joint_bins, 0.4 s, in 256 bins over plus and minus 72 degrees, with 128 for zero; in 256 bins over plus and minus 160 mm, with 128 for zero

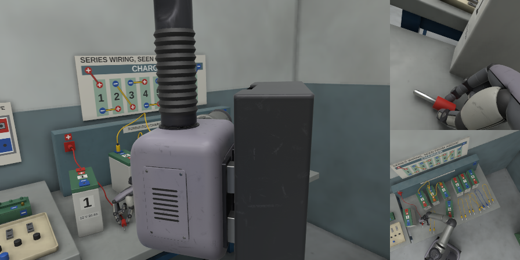R joints 79 92 69 105 -49 -36 -41, 378 -281 14, -20 35 -92, 87 49 0, 3, tips 12 27 104, 14 50 105, 5 37 54, -8 34 49. Torso joints 704. Base. Camera -119 422 503, 31 -92 -22, -95 -31 -4

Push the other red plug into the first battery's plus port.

125 119 125 111 155 111 115 0 128 128 128 128 128 128 128 129 127 128 129 127 128 128 128 128
